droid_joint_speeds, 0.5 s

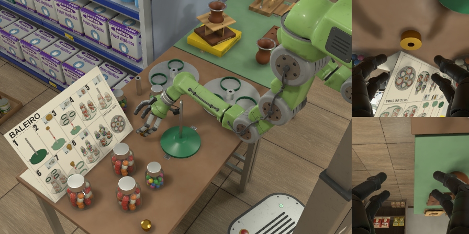R joints -10 -27 37 99 106 131 117, 400 -253 123, 13 -42 -90, 95 30 0, 78, tips 18 -47 146, 18 47 147, -18 47 147, -18 -47 147. L joints 8 4 10 79 121 82 127, 550 405 62, 31 60 -74, -89 45 0, 78, tips 18 47 147, 18 -47 147, -18 -48 146, -18 47 147. Torso joints 806. Base. Camera -352 900 1197, 55 -40 -73, -59 -81 0

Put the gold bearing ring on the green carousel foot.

[0.00, 0.00, 0.00, 0.00, 0.00, 0.00, 0.00, 0.38, 0.000, 0.000, 0.000, 0.000, 0.000, 0.000, 0.000, 0.000, 0.000, 0.000, 0.000, 0.000, 0.01, 0.06, -0.10, -0.15, 0.03, -0.21, 0.18, 0.71, 0.000, -0.035, 0.000, 0.000, 0.036, 0.000, 0.000, 0.036, 0.000, 0.000, -0.036, 0.000, 0.000, 0.000, 0.000, 0.000]
